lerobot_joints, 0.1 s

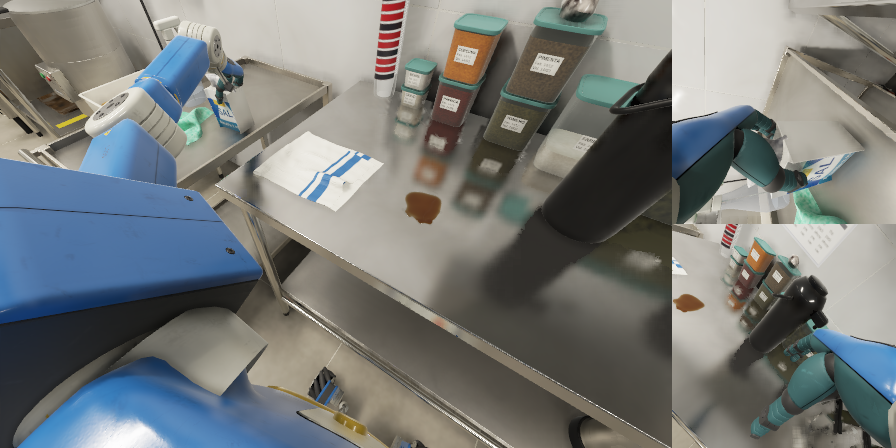R joints 85 102 -46 129 -78 79 -136, 440 -248 1157, 0 0 -100, 99 17 0, 96, tips 15 -12 123, 21 106 124, 4 106 125. L joints 47 71 -25 37 58 -50 -28, 604 783 926, -8 49 -87, -99 -14 0, 63, tips 16 -13 125, 21 -93 128, 5 -89 126. Torso joints 542. Base. Head 35 51. Camera 117 48 1326, 51 36 -78, 57 -82 0
{"right_j1.pos": 84.7, "right_j2.pos": 102.5, "right_j3.pos": -46.1, "right_j4.pos": 128.8, "right_j5.pos": -78.3, "right_j6.pos": 78.5, "right_j7.pos": -136.2, "right_grip.pos": 100, "right_thumb_x.pos": 15.0, "right_thumb_y.pos": -12.0, "right_thumb_z.pos": 123.1, "right_index_x.pos": 21.2, "right_index_y.pos": 105.6, "right_index_z.pos": 124.3, "right_middle_x.pos": 4.0, "right_middle_y.pos": 106.3, "right_middle_z.pos": 125.3, "left_j1.pos": 46.5, "left_j2.pos": 71.4, "left_j3.pos": -24.7, "left_j4.pos": 36.8, "left_j5.pos": 58.3, "left_j6.pos": -49.9, "left_j7.pos": -28.4, "left_grip.pos": 65, "left_thumb_x.pos": 16.3, "left_thumb_y.pos": -13.1, "left_thumb_z.pos": 124.9, "left_index_x.pos": 20.5, "left_index_y.pos": -92.7, "left_index_z.pos": 127.8, "left_middle_x.pos": 4.5, "left_middle_y.pos": -89.2, "left_middle_z.pos": 125.8, "t1.pos": 541.8, "forward.pos": 0.0, "left.pos": 0.0, "turn_left.pos": 0.0, "pan.pos": 35.0, "tilt.pos": 50.8}

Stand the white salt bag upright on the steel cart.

{"right_j1.pos": 84.5, "right_j2.pos": 103.0, "right_j3.pos": -46.1, "right_j4.pos": 128.9, "right_j5.pos": -78.1, "right_j6.pos": 78.2, "right_j7.pos": -136.5, "right_grip.pos": 100, "right_thumb_x.pos": 15.0, "right_thumb_y.pos": -12.0, "right_thumb_z.pos": 123.1, "right_index_x.pos": 21.2, "right_index_y.pos": 105.6, "right_index_z.pos": 124.3, "right_middle_x.pos": 4.0, "right_middle_y.pos": 106.3, "right_middle_z.pos": 125.3, "left_j1.pos": 45.7, "left_j2.pos": 71.7, "left_j3.pos": -24.6, "left_j4.pos": 38.0, "left_j5.pos": 58.1, "left_j6.pos": -49.9, "left_j7.pos": -27.5, "left_grip.pos": 50, "left_thumb_x.pos": 16.9, "left_thumb_y.pos": -46.4, "left_thumb_z.pos": 116.8, "left_index_x.pos": 20.4, "left_index_y.pos": -84.7, "left_index_z.pos": 129.0, "left_middle_x.pos": 3.9, "left_middle_y.pos": -78.8, "left_middle_z.pos": 124.8, "t1.pos": 542.1, "forward.pos": 0.0, "left.pos": 0.0, "turn_left.pos": 0.0, "pan.pos": 35.0, "tilt.pos": 50.8}
